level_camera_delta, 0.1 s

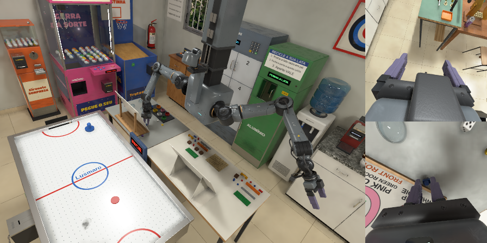R -196 1286 1646, 1 100 0, 99 -1 -11, 25. L 814 869 611, 48 71 -52, -74 0 -68, 94. Base. Camera 1322, 8 60 80, 99 -13 0

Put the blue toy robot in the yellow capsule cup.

R500504500500500500500 L500500500 B500500500
